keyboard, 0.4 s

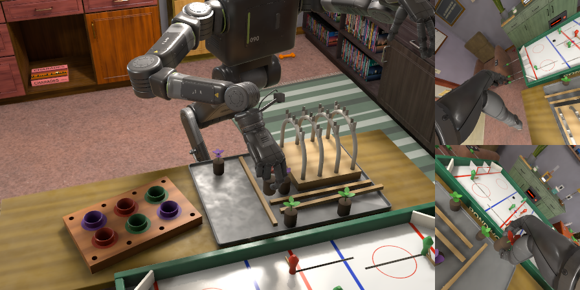R 116 819 1003, 1 100 0, 53 0 -85, 29, tips 15 24 124, 24 67 126, 6 68 125, -10 41 61, -21 40 56. L 472 553 1204, 0 100 1, -50 -1 87, 96, tips 15 12 123, 21 -106 124, 4 -106 125, -13 -107 122, -28 -104 102. Base. Camera 979, -1 58 82, 100 2 0

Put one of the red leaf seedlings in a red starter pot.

R> a94 f7 s15 e10 x15
